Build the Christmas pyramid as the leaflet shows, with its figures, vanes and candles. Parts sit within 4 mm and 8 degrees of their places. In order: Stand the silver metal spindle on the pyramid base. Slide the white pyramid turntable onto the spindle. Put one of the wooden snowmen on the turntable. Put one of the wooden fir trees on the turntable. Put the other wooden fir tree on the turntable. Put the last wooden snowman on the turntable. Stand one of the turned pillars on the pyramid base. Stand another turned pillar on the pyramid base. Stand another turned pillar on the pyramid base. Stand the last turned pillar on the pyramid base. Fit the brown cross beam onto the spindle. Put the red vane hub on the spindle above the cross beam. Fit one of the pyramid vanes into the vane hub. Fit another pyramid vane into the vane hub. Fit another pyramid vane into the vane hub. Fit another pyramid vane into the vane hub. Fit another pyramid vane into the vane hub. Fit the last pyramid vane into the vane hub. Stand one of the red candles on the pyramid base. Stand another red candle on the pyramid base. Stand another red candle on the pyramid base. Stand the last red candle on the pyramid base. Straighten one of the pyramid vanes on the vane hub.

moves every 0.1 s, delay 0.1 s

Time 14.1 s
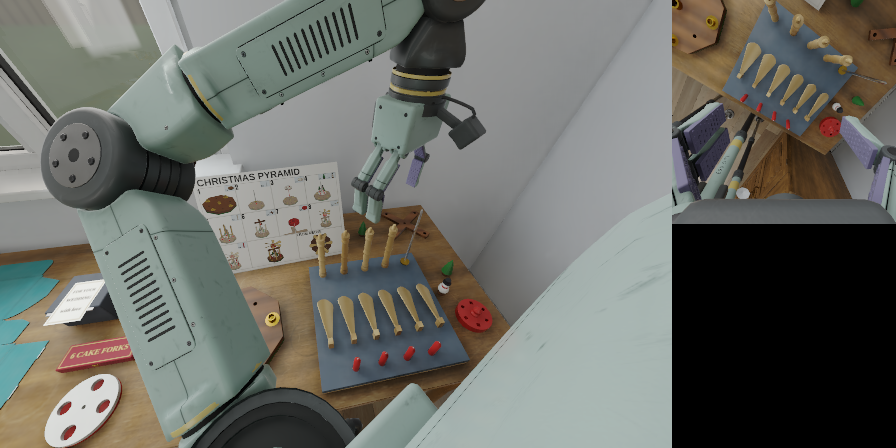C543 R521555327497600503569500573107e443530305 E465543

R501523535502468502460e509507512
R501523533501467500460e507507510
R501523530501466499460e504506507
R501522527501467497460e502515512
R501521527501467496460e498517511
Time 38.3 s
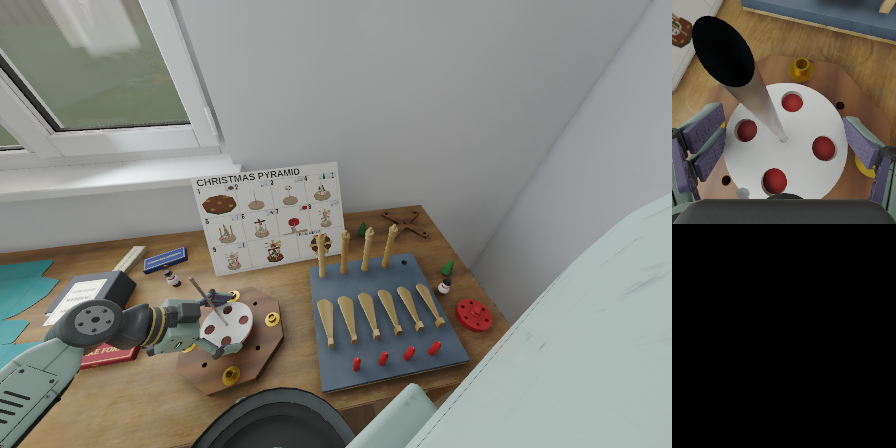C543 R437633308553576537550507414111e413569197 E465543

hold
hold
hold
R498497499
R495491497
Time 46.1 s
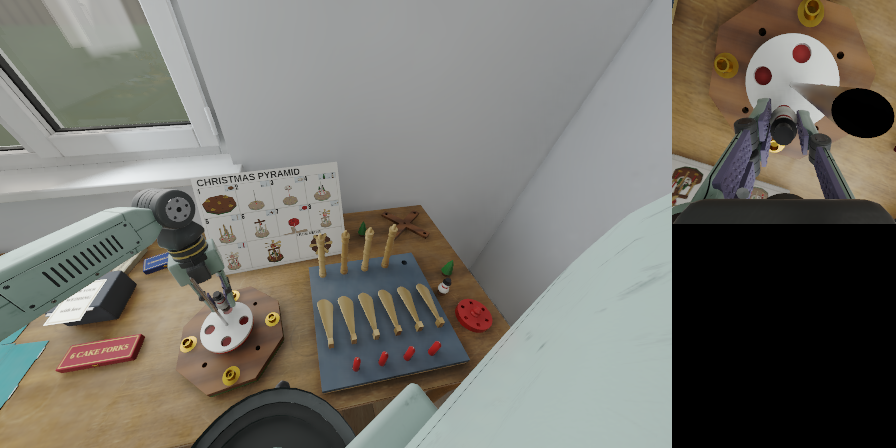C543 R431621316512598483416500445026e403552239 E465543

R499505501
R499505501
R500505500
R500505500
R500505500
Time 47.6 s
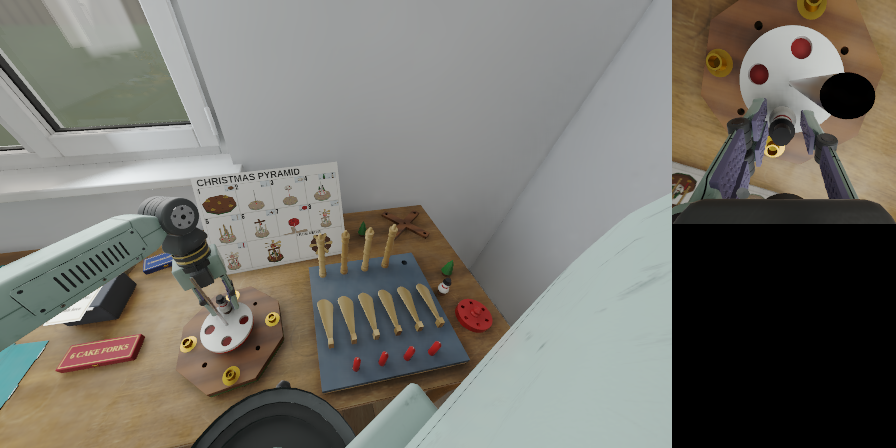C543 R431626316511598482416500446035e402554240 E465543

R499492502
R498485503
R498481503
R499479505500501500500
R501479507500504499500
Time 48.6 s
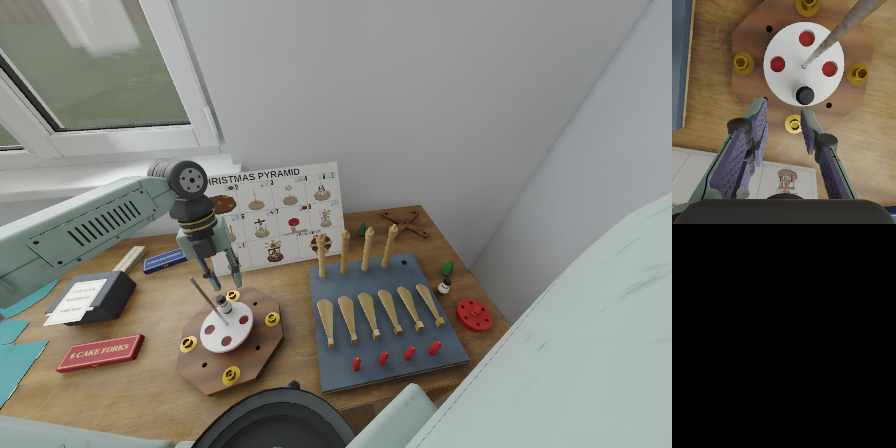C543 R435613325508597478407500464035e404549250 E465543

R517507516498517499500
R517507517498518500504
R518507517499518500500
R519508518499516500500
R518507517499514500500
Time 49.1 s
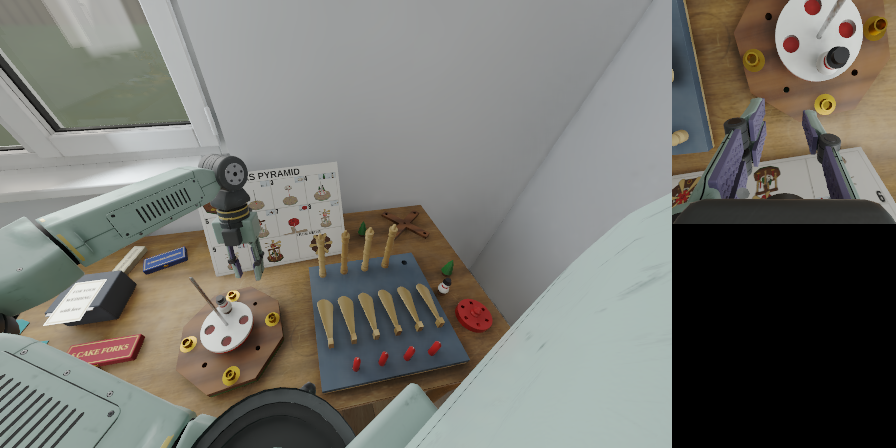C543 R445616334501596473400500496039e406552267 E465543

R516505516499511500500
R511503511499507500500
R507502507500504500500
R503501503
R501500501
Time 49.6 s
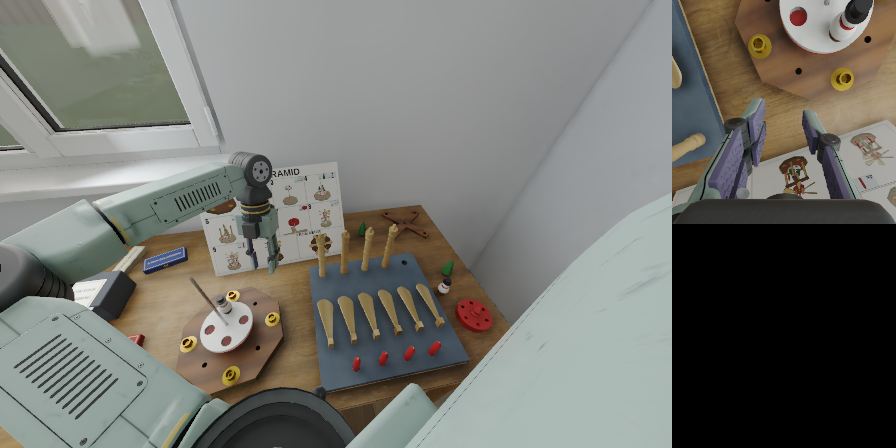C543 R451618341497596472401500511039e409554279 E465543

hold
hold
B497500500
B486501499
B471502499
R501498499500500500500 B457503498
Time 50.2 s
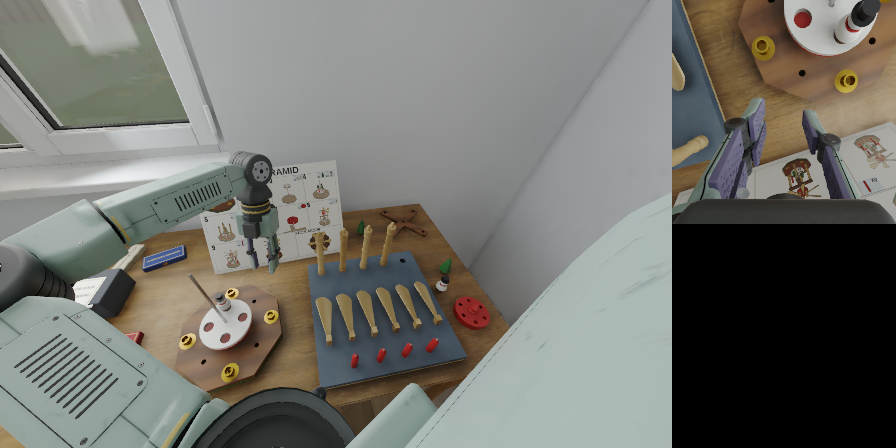C543 R451619341497596472401501511039e409553280 E465543

B451504498
R500500500 B454504498
B466503498
B483501499
hold
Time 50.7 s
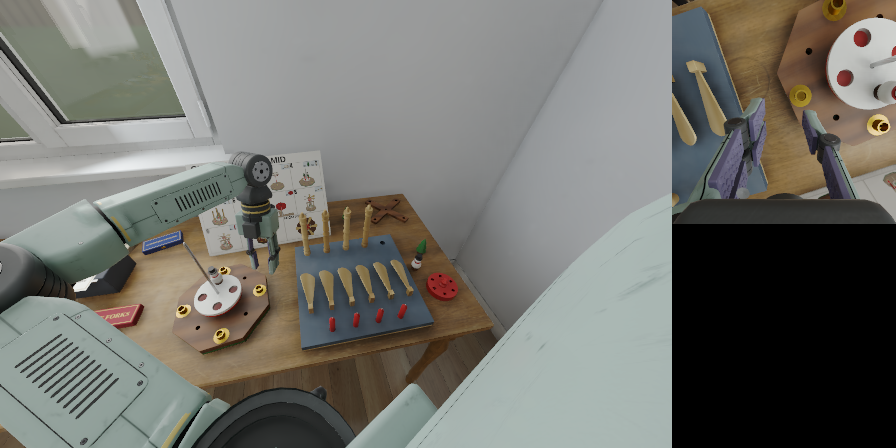C543 R451618341497596472401500511039e408554281 E465543

R499502501
hold
hold
hold
hold
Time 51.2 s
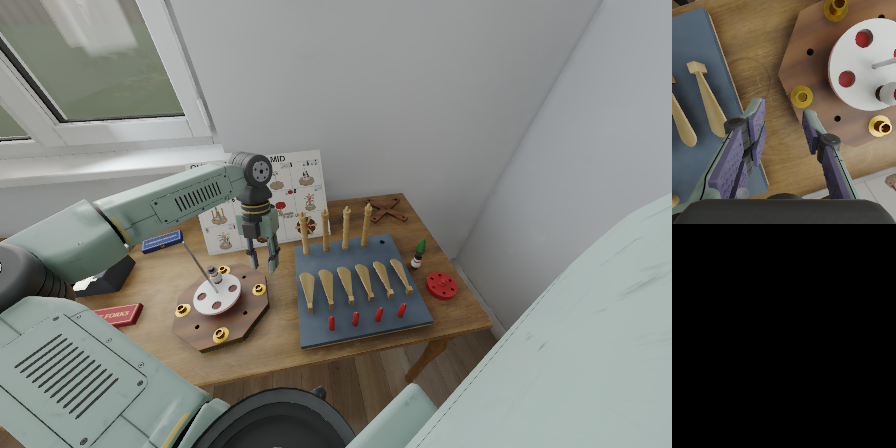C543 R451618341497596472401500511039e409554279 E465543

R505495505500501500500
R511489510500503500500
R517478517499508500500
R522468522499514500500
R525462525500519500500
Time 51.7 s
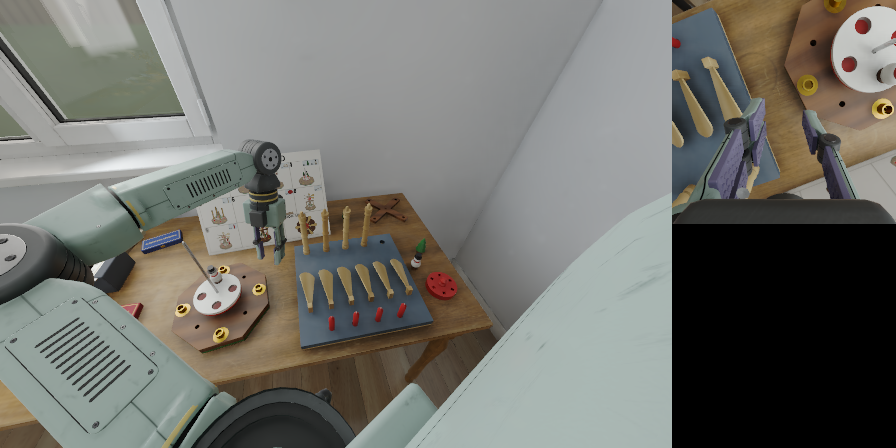C543 R456612346495596471402501519039e412552284 E465543

R526462526500522500500
R525464528501525500500
R526468529502527500500
R527472531502527499500
R528477533502528498500
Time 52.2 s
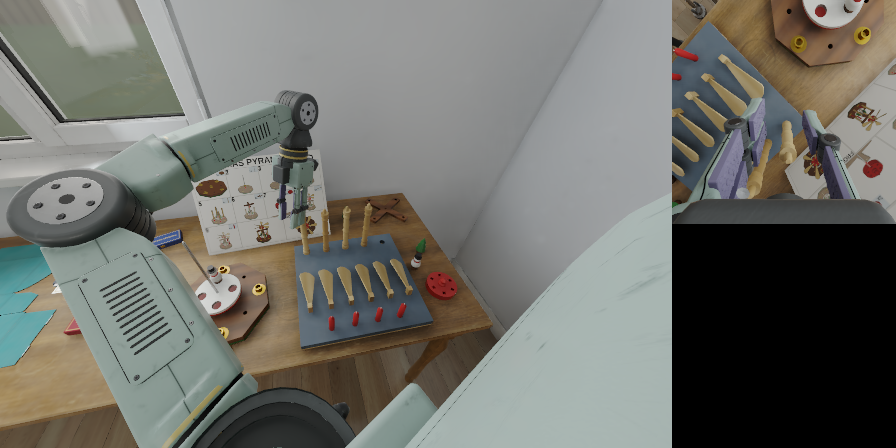C543 R470592361484596478420500560039e427545300 E465543

R528485535502529499500
R529492535502529499500
R530500535501529501500
R531506536500530502500
R530513535499530505500
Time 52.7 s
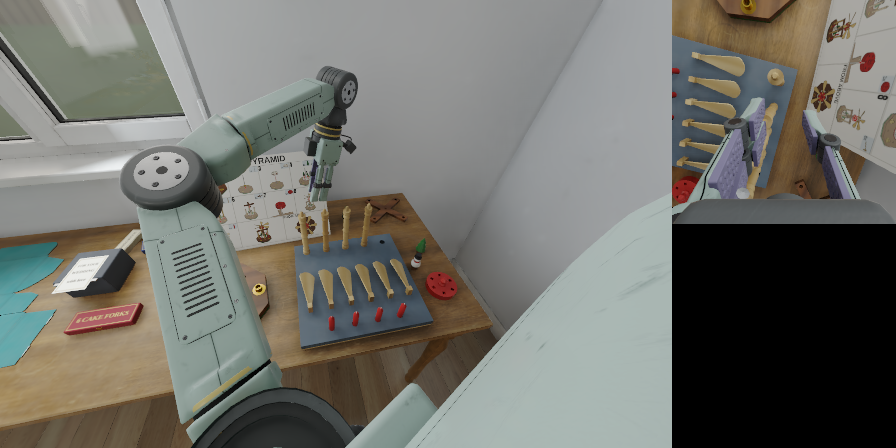C543 R486587380476596490462500593039e444544315 E465543

R530518533500530506500
R529523531501529508500
R528527530501528509500
R527531528502527509500
R526535527503526508500
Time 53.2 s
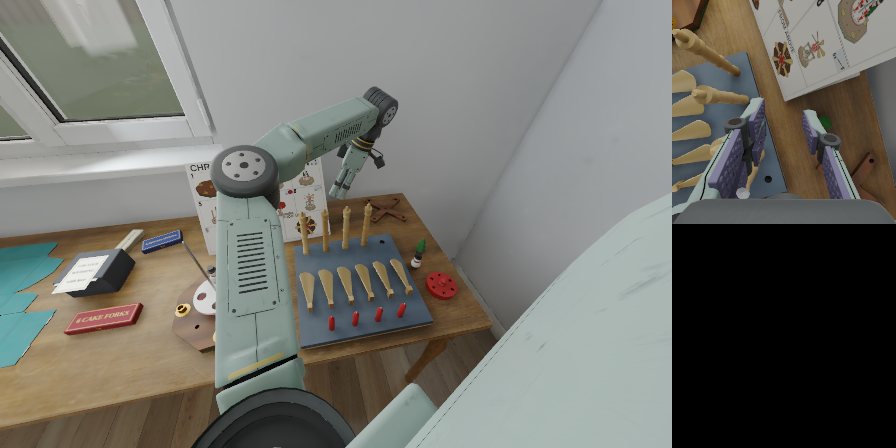C543 R502597397461592505514501599039e464549326 E465543

R526539526503525507500
R525541524503522506500
R521539520503518504500
R516536516503514502500
R508526510502508500500
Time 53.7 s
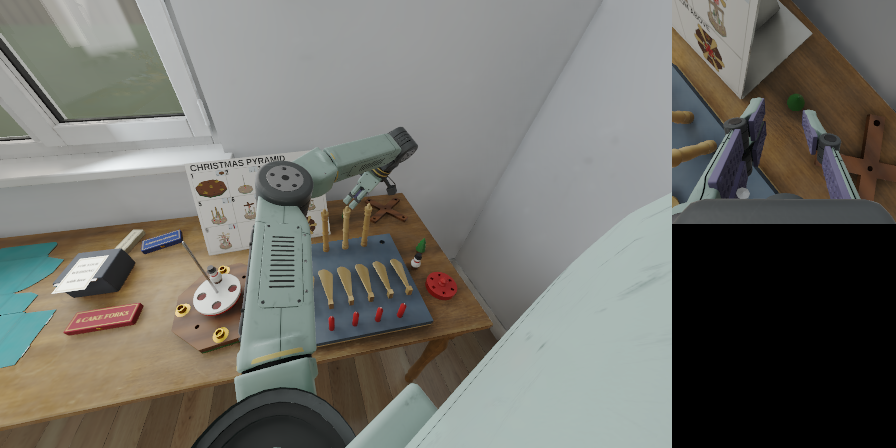C543 R515617409457587525552501586039e475558331 E465543

R504518506
R501508503500501499500
hold
hold
hold
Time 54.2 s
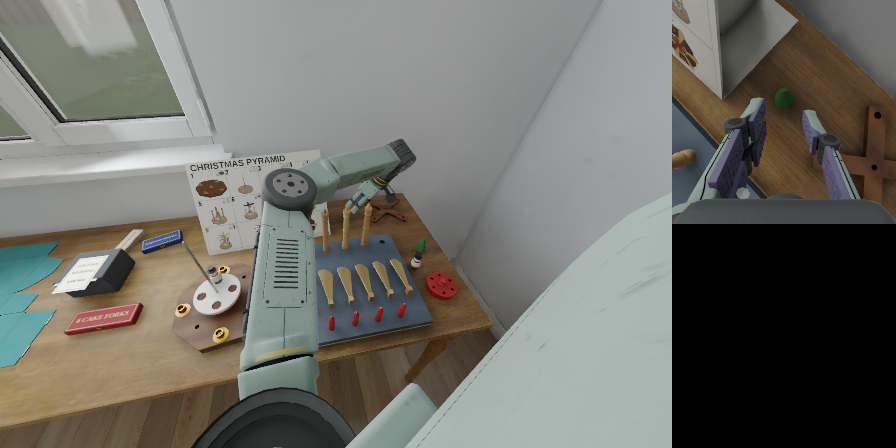C543 R516623412459587528556500583039e477562333 E465543

R497505502
R494511505
R491516507
R490518507
R490519507
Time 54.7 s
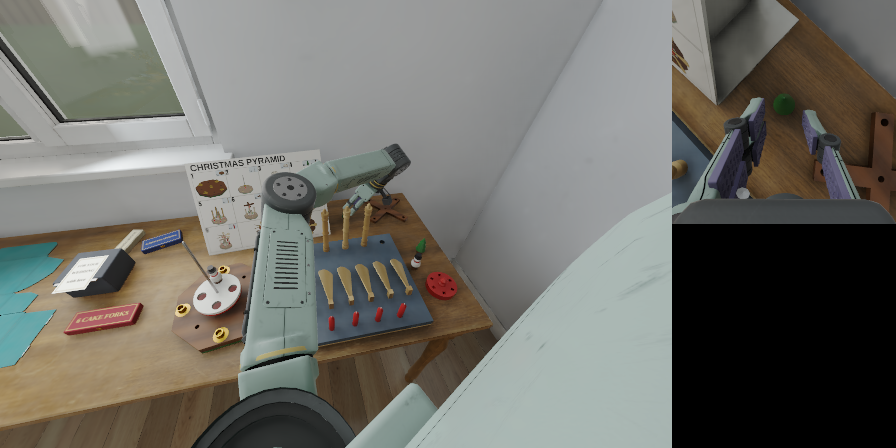C543 R513628414459587528556500583039e476564333 E465543

R490519507
R492517505
R493515504
R495509503
R497505502
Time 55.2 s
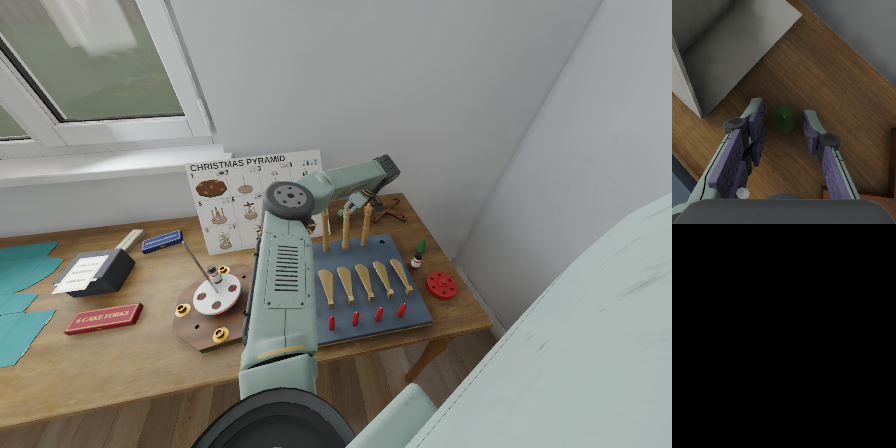C543 R509637417459587528556500583039e475569333 E465543

hold
R500501500
hold
hold
R500500500501500500478
hold
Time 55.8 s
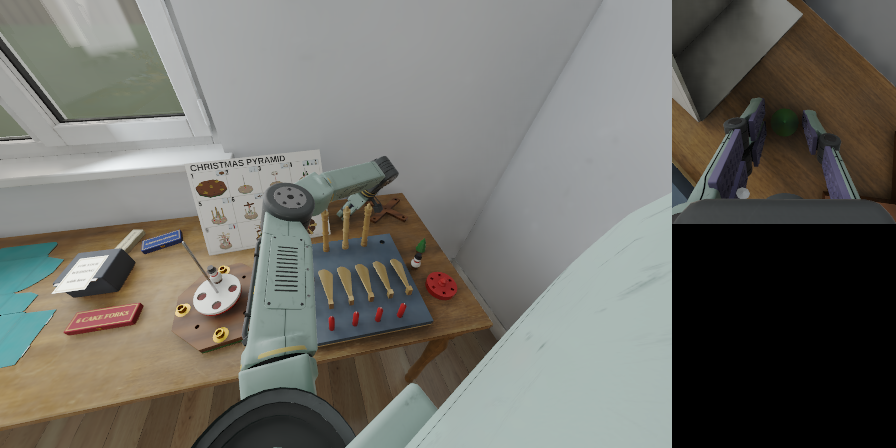C543 R508638417459587528556500583039e475570333 E465543

hold
hold
hold
hold
hold
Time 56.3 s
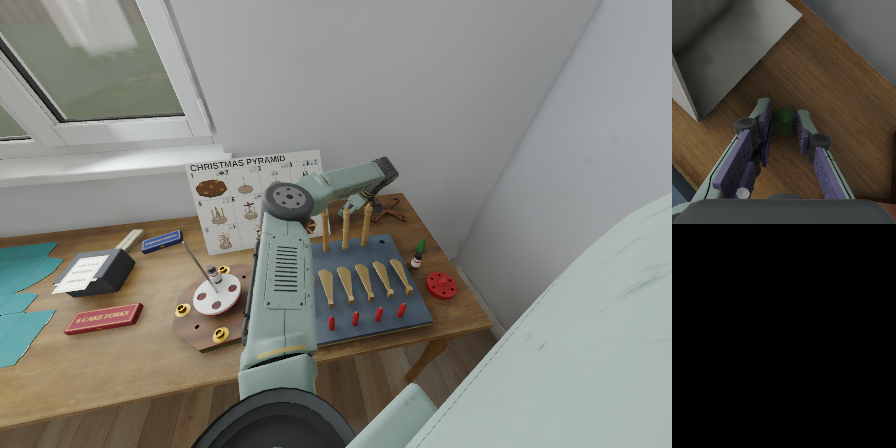C543 R508638417459586529556499583025e474570333 E465543

R500500500499500500490
R500496500
R501488500
R500474499
R498460498
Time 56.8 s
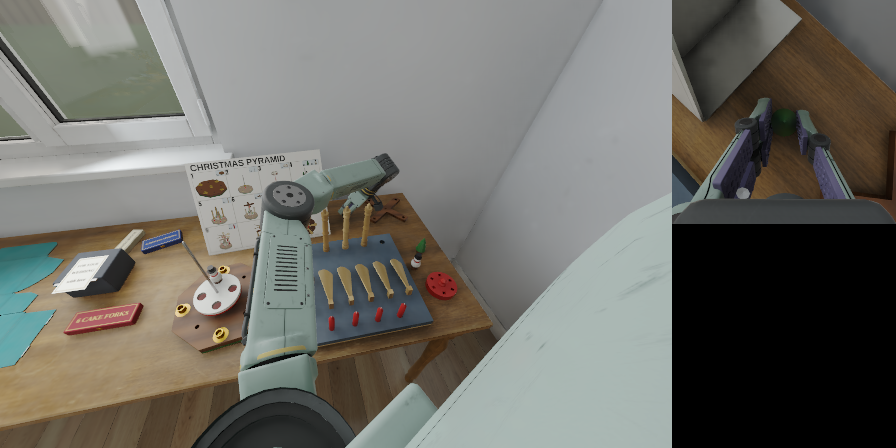C543 R509635417459587528556500583024e475569333 E465543

R496450494
R494448489
R489450485
R483452480
R479457475500500500500
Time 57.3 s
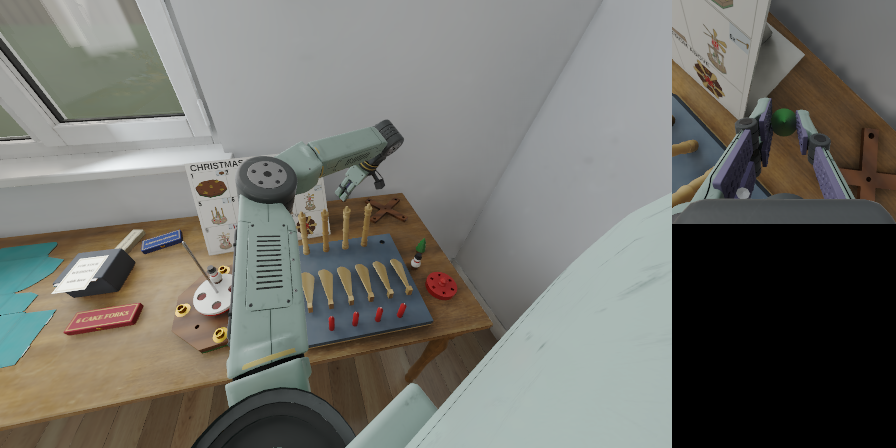C543 R505609412459587528556500583024e469555329 E465543

R475461472
R472465470499502500500e464478477
R470469469499505500500e462481474
R467471467499507501500e459484470
R466474466499508500500e456496470
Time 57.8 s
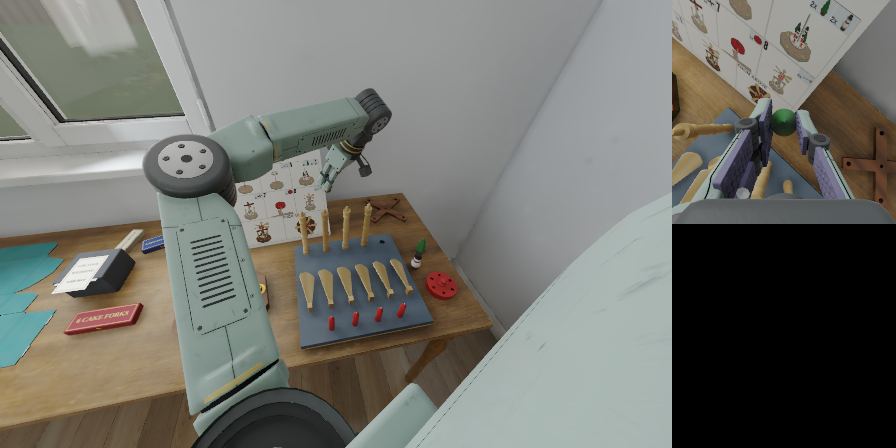C543 R491589396460586531561499579024e450542317 E465543

R465477467499509500500e455501467
R463479467499510500500e457498462
R462479466499511500500e458497457
R462481465500512500500
R462484466500512500500
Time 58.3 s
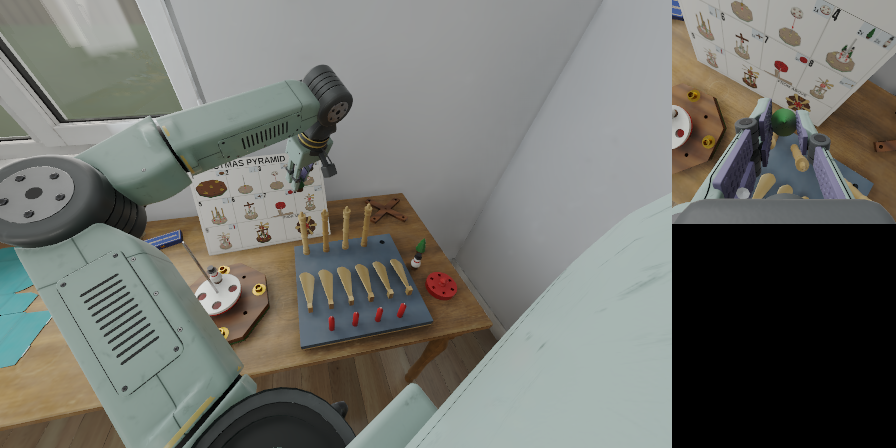C543 R472577378467586538575499566024e427539298 E465543

R462485466499513500500
R461486466499513500500
R461488466499512500500
R459490465500511500500
R460491466500511500500e480518447
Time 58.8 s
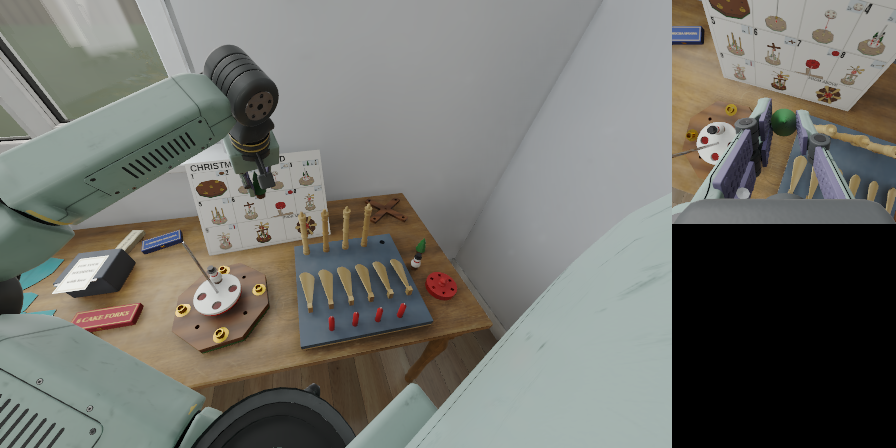C543 R451569359476586545588500547024e410544271 E465543

R459492465500510500500
R459494466499509500500
R458497465499507500500
R458499465500504500500
R458503465500502500500
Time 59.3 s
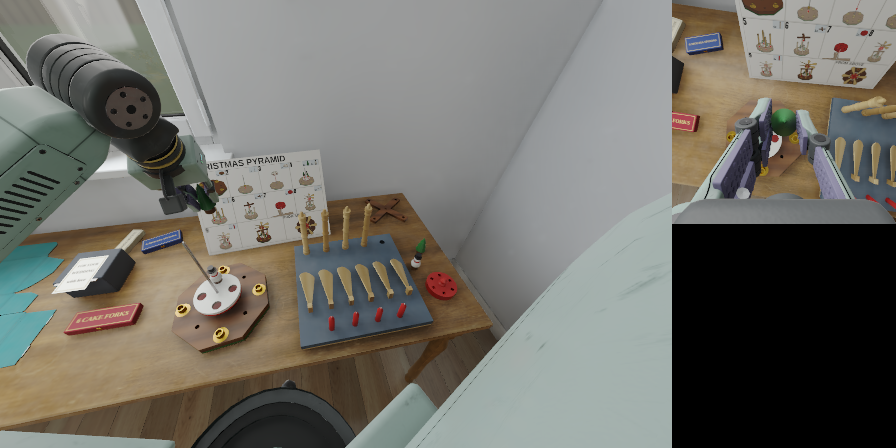C543 R429566340484586548595500532024e402556244 E465543

R459508466
R462515469
R466524471
R475534478
R485543486
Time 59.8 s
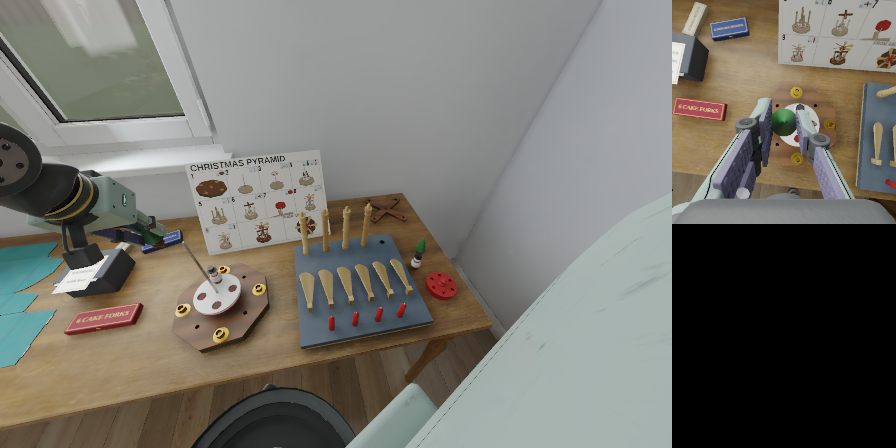C543 R409574323485586548595499531024e402571222 E465543

R495550494e505538485
R503552501e505537492
R508552505e505534495
R511552506e506533496
R510550506e507531496
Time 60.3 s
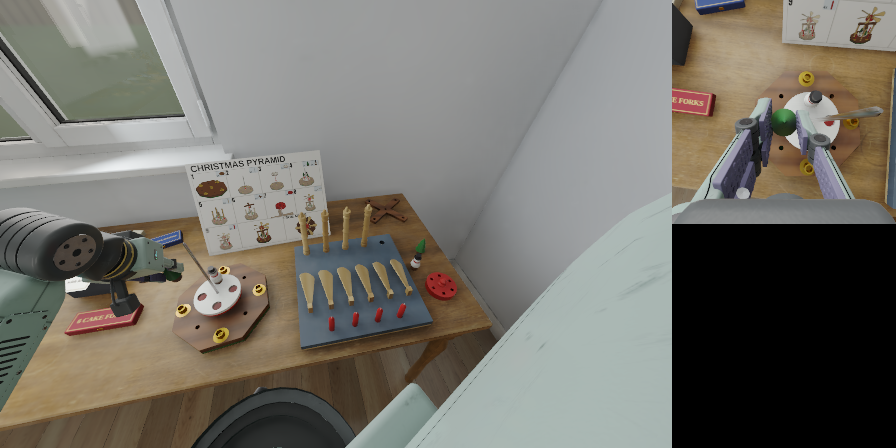C543 R409602322484586548595500531024e404591215 E465543

R508542505e507526496
R505533502e506520496
R502523501e505514497
R501512500
hold
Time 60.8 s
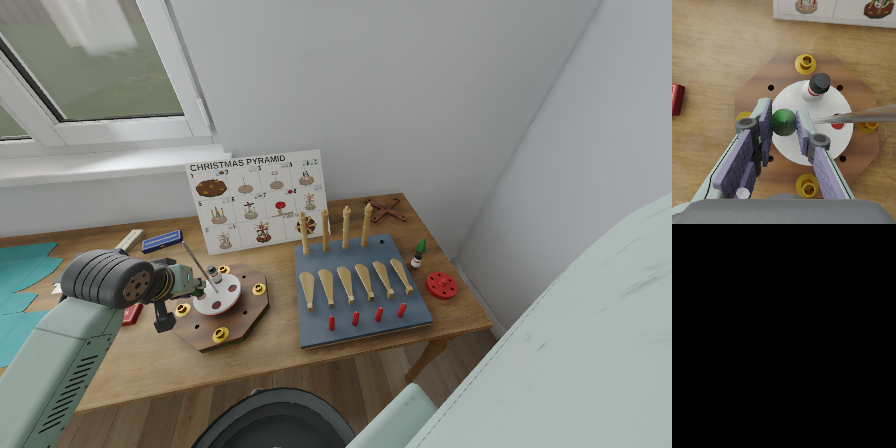C543 R412620324484586548595500531024e408604213 E465543

hold
hold
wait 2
R499500501
hold
hold
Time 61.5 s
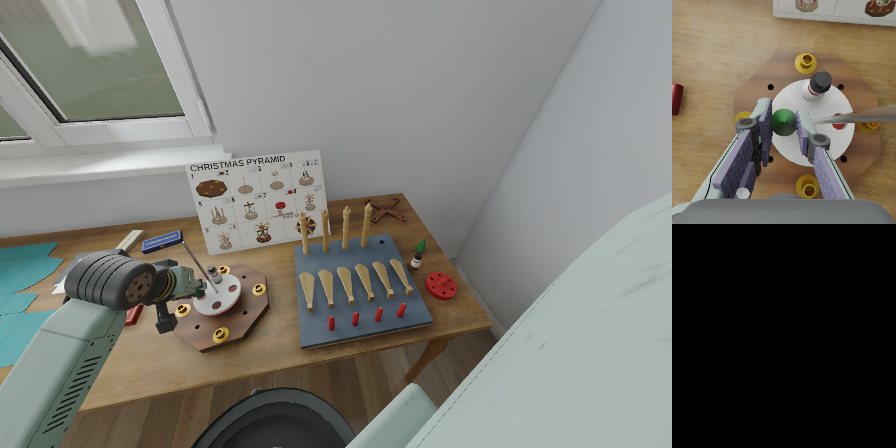C543 R412620324484586548595500531024e408604213 E465543

hold
R500501499
R500503499
R499504499500500501500
R499505499
R500505500
R500505500
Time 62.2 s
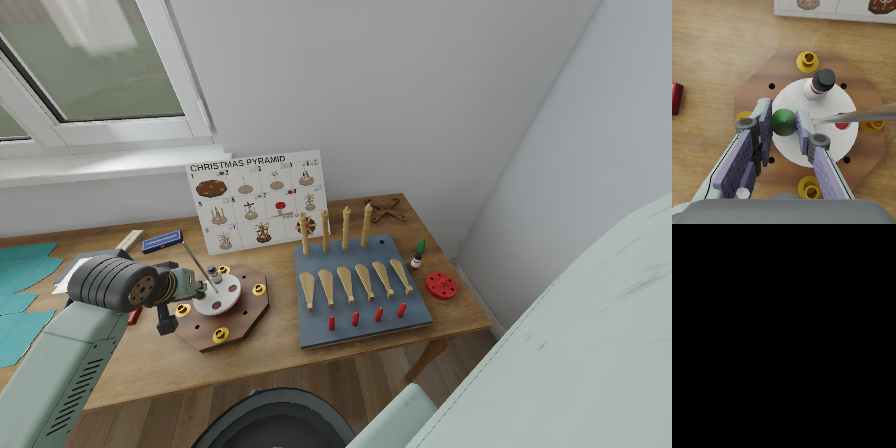C543 R411622323484586548595501531024e409605212 E465543

R500505500
R500505500
R500504500
hold
hold
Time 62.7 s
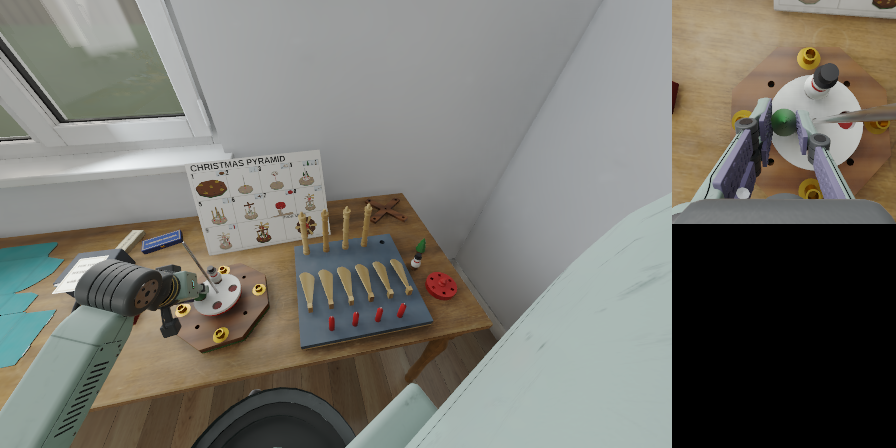C543 R411624323484586548595501531024e409607211 E465543

hold
R500500500500500500510
R500500500500500500508
hold
hold
R501497498
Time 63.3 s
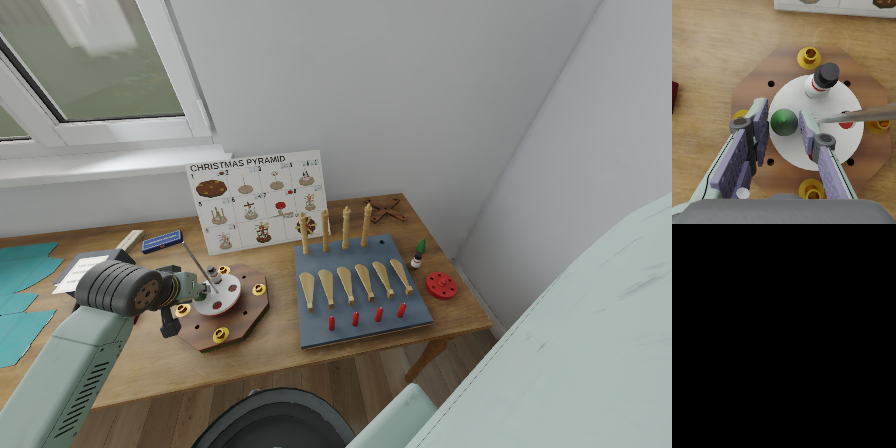C543 R411625323484586548595501531032e410607211 E465543

R502491495
R503484492
R504479489
R507473486e498487496
R511464484499497499500e495479499
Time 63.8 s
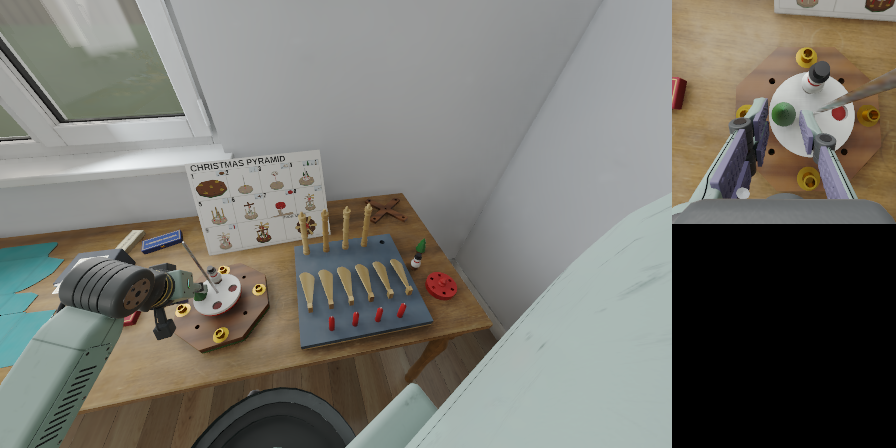C543 R413618320483586548595501531032e409603210 E465543

R519459487496495498500
R528459494494494498500
R535464502492492497506e483436529
R540472510489491495500e488419534
R541481515488491494500e494428545
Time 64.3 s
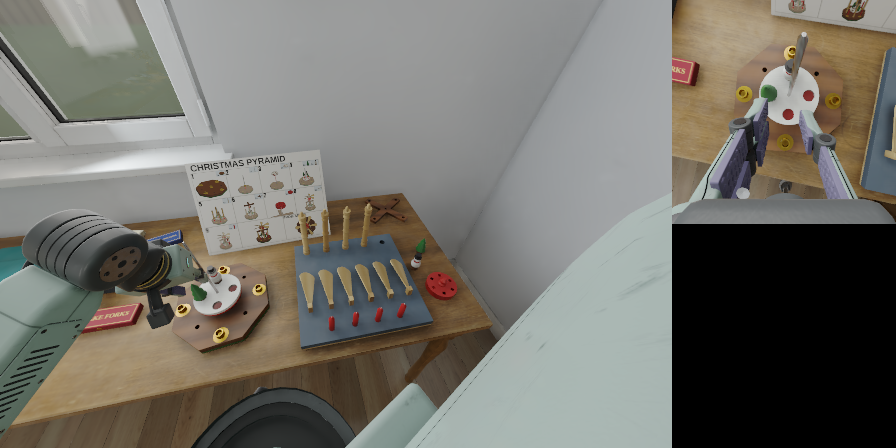C543 R425598315482590540591501540032e403582216 E465543

R542487518487491493500e497446556
R540493519487491492500e500463557
R540496520487490491500
R541499520489490491500
R542502520491489493500
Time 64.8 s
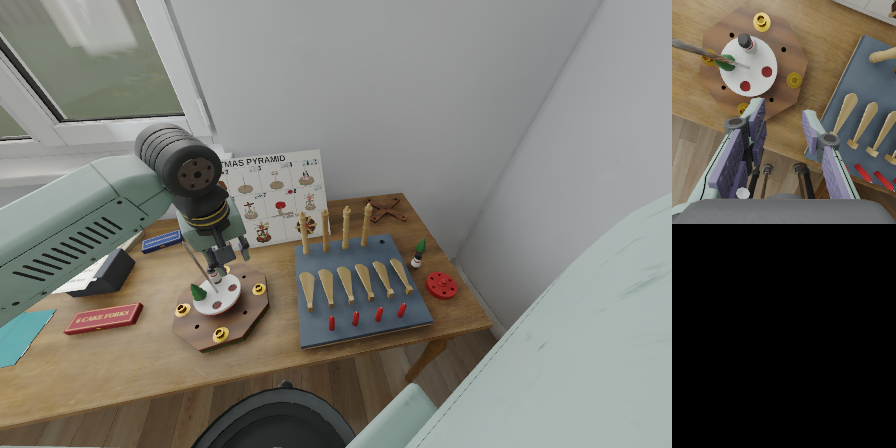C543 R447592325490598514583501556038e402553244 E465543

R545504522493488494500
R546505523496488496500e514492551
R548506523499488499500
R547508522503488502500
R546508521505488504500e523492545
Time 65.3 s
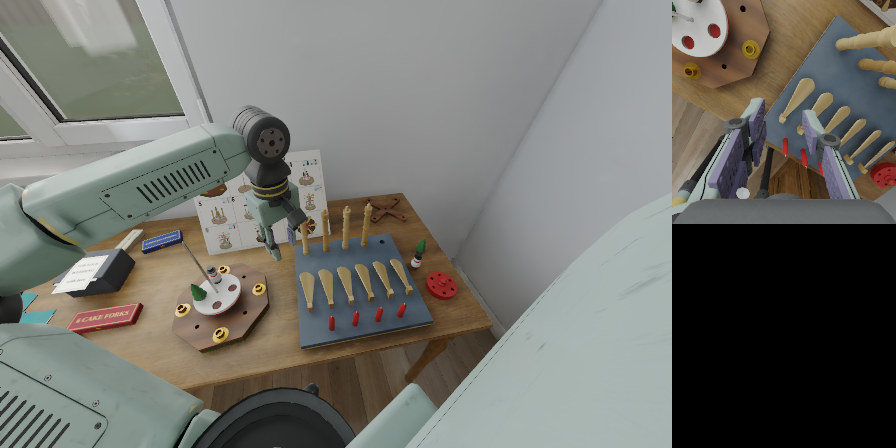C543 R471594337496600502569501573038e410545272 E465543

R545509520506488505500e525505551
R546511520505488506500e531501550
R546511519505489506500e539493546
R548510518504490506500e541501547
R549511518503490504500e544507546
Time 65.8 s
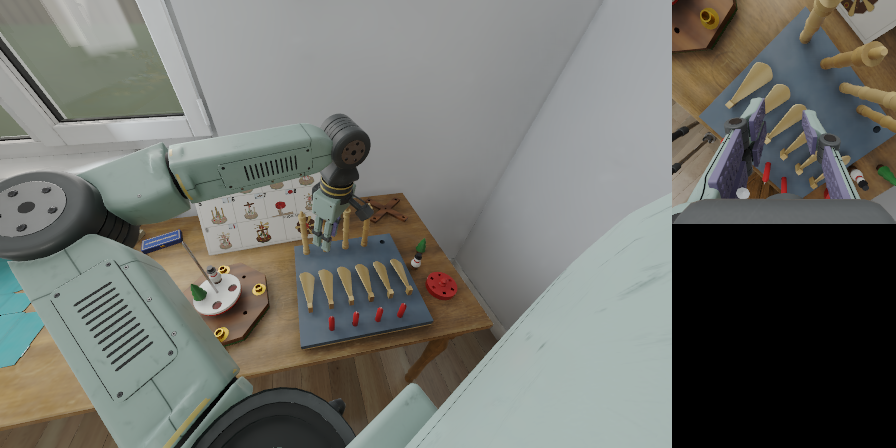C543 R496599348485599508551501586038e426542298 E465543

R549512518502490502500e544505538
R549511517501491500500
R550511516501493499500
R550512517501495499500
R551513517500497499500
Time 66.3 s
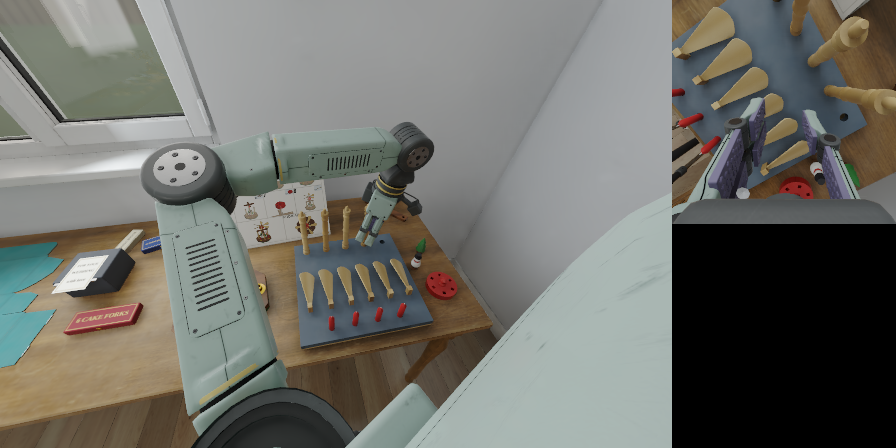C543 R522605357479598507536500593038e451545319 E465543

R549513516
R550513516
R549513517
R549513517
R549514517e550509505
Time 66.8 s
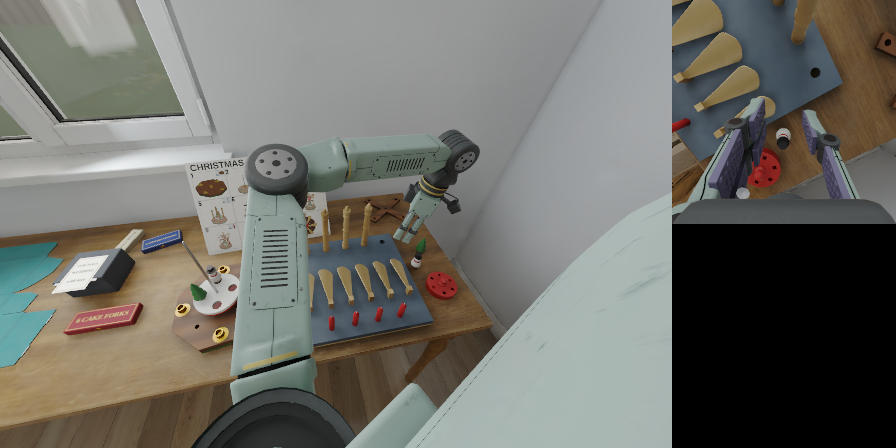C543 R550612366480598506533501595038e478551330 E465543

R546514515
R539513514
R528512511
R518511508
R507507505
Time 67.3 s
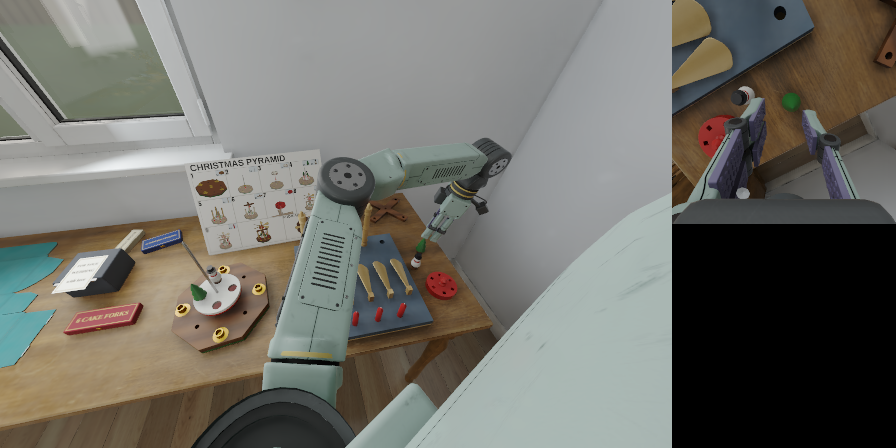C543 R572619373480598506533501595038e503557331 E465543

R502503502
R500500501
hold
hold
R498506501
R497513502
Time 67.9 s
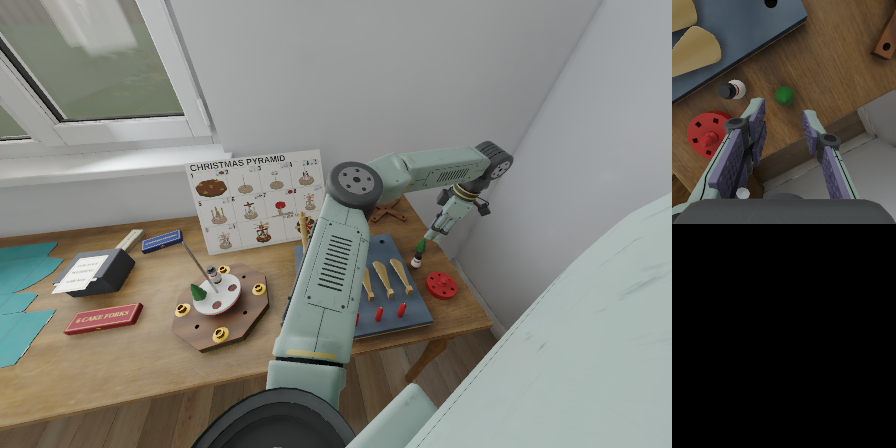C543 R574621375480598507533500594038e505558331 E465543

R495519503
R495521503
R495523502
R495523502
R496519502
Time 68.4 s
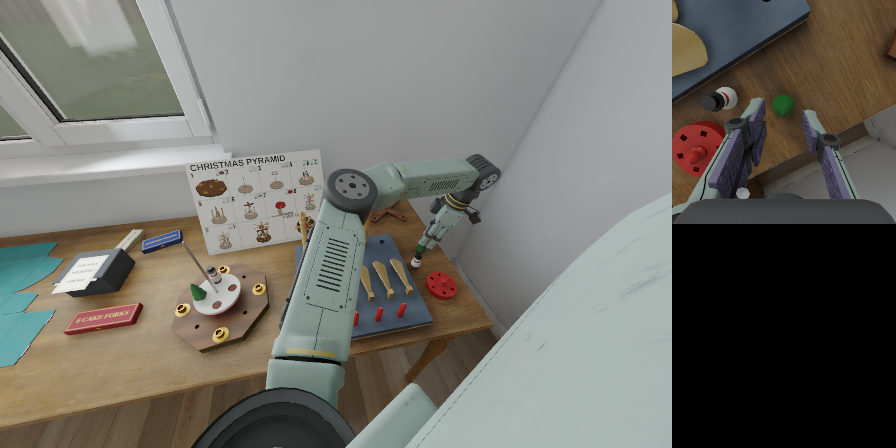C543 R572630376480598507533500594038e503563332 E465543

R497515501
R498511500
R498507500
hold
hold
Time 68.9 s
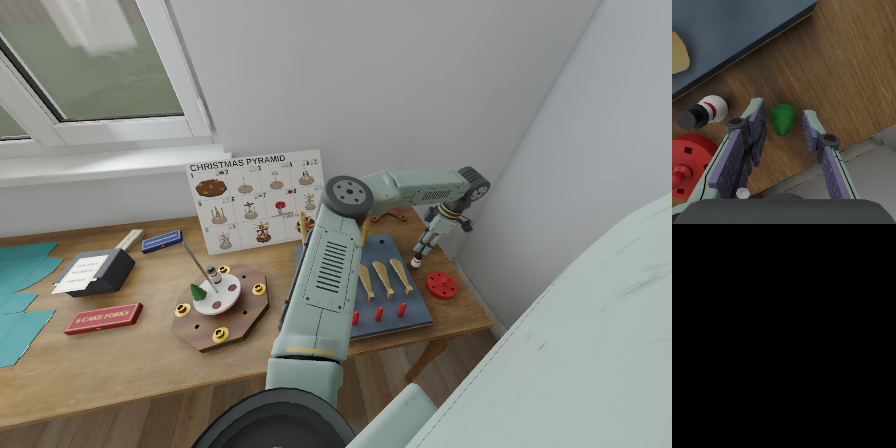C543 R570638376480598507533500594038e502566333 E465543

hold
R500500500500500499479
hold
hold
R501500500
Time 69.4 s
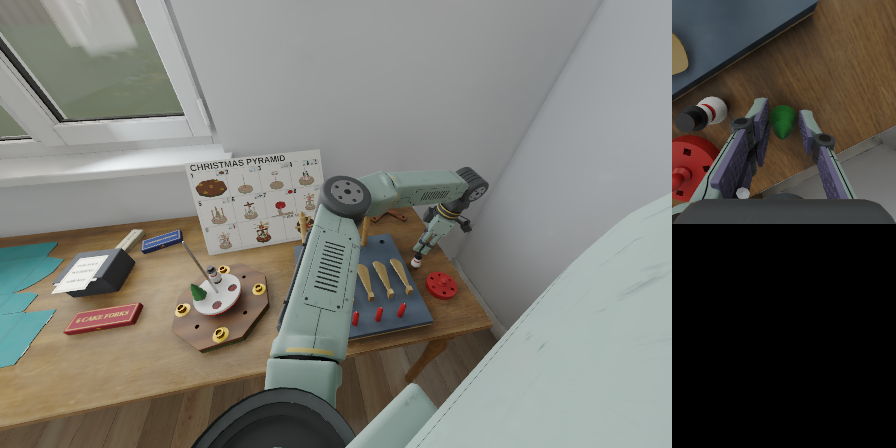C543 R570638376481598507533500594027e501566333 E465543

hold
hold
hold
R500500500500500500490
R500496500
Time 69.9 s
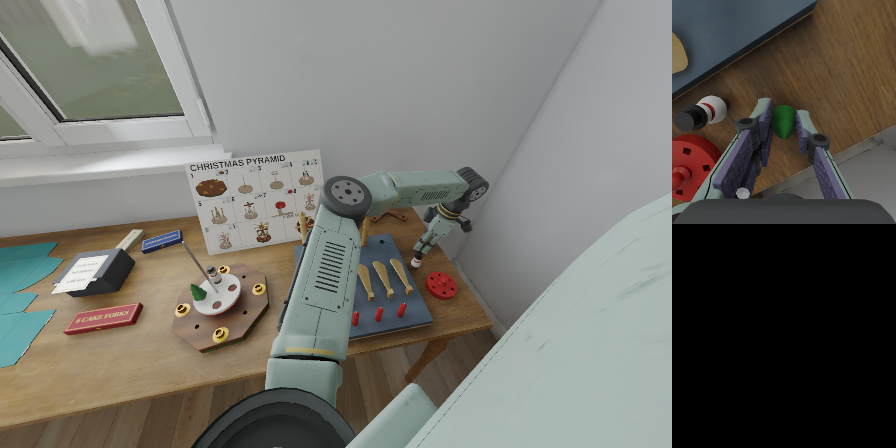C543 R570638376481598507533500594024e501566333 E465543

R499489500
R493482499
R482476496
R468474493500499500500
R457476490500498501500
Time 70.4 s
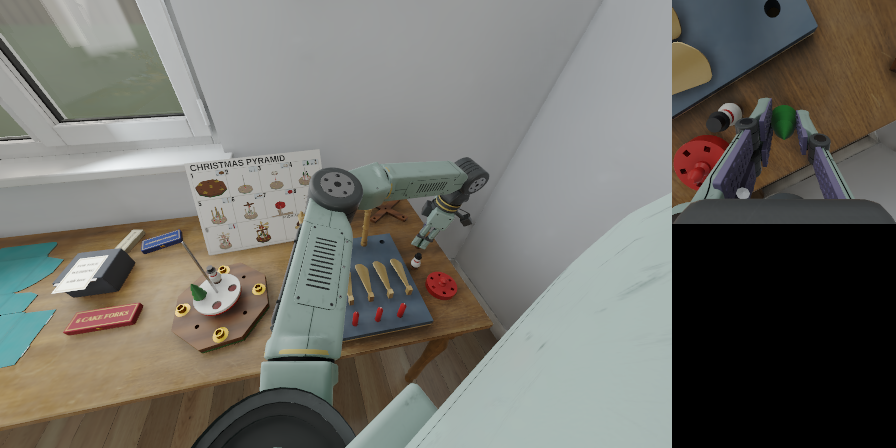C543 R565630375481598507533499594024e497562333 E465543

R450479488499497501500
R449481486499496500500
R449484485499495500500
R447485484499495500500
R448487484499495501500
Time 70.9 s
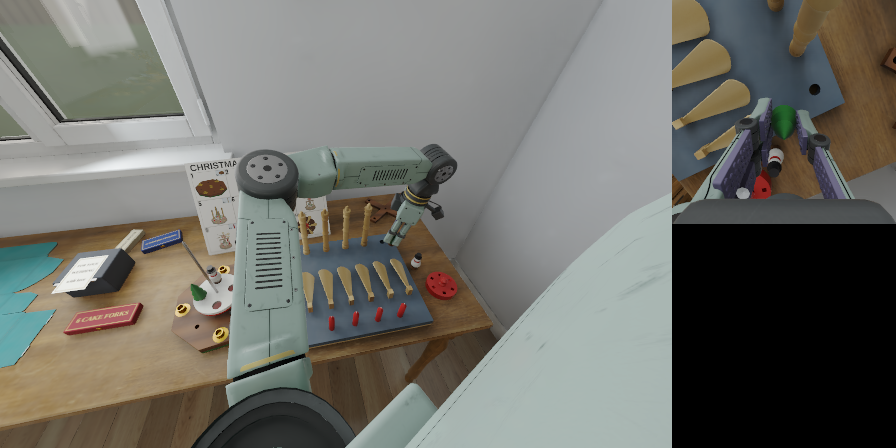C543 R539619368481598507527499596024e471552329 E465543

R448489483499495501500
R448491482499494500500
R448492481499494500500e453499475
R448493481499494501500e453508475
R447494481499493501500e455506471
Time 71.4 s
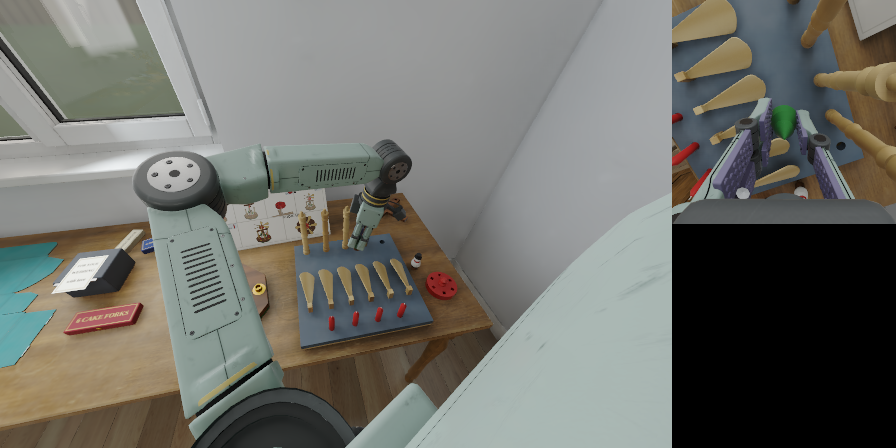C543 R511614358480598504518499598024e445547317 E465543

R447496481499493500500
R446497481500494500500
R447498481500494500500
R448499481499494501500
R448501481499494501500
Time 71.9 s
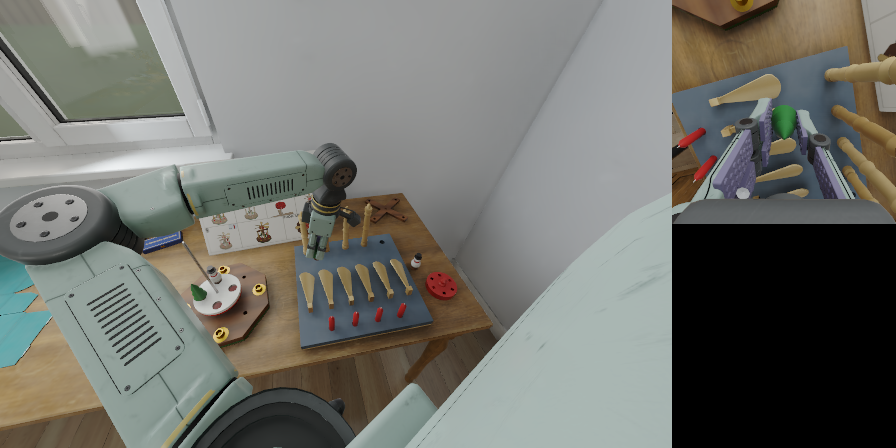C543 R483612348480598502506499600024e422548297 E465543

R446502481499495500500
R448503482500495500500
R448504483500495501500
R448505484500496501500
R446507484499497500500
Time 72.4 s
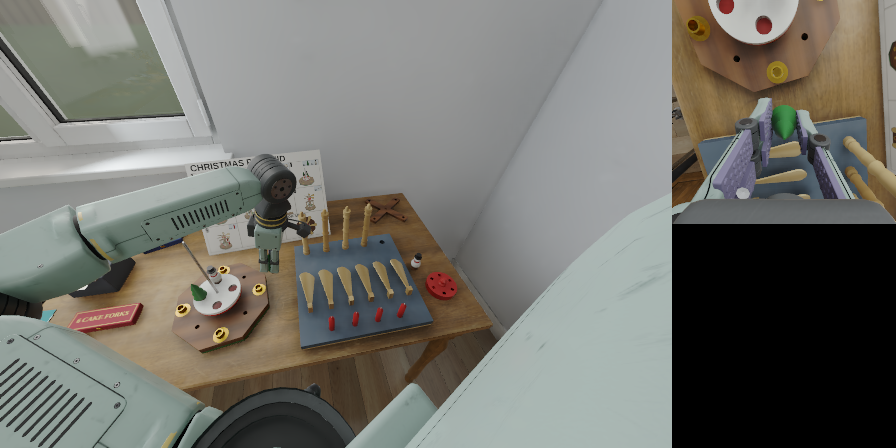C543 R454614338480598500497499600024e408551272 E465543

R450508486
R456510488e493503465
R467510491e497500475
R480509495
R491506498
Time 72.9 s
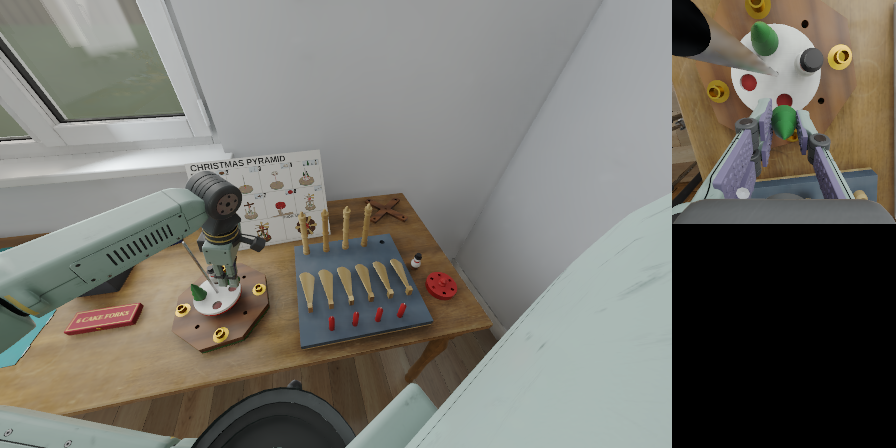C543 R432618331480598499495500600024e402554252 E465543

hold
R500501500
hold
R500500500
R499500500501500501500
